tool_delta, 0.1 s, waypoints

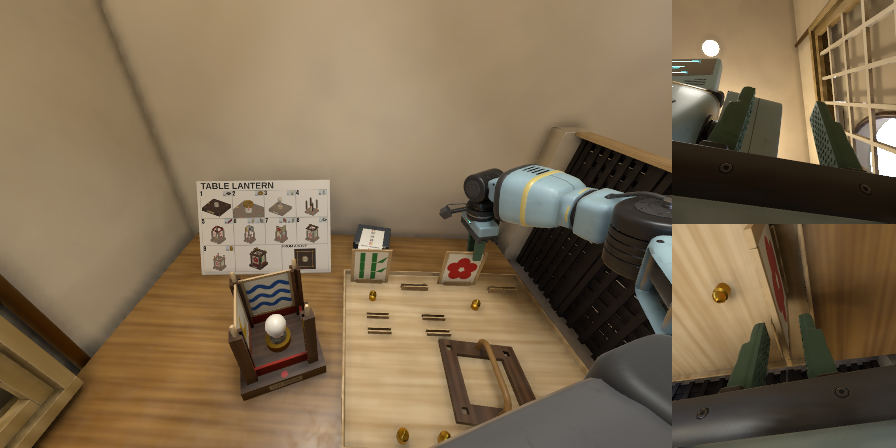R 394 474 540, 16 99 -6, 3 6 100, 28. L -283 404 -74, -19 -88 44, -96 7 -26, 52. Base. Camera 1455, 0 57 82, 100 0 0

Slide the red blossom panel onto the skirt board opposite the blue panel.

R501500507500500500500 L500500500501500500500 B500499500
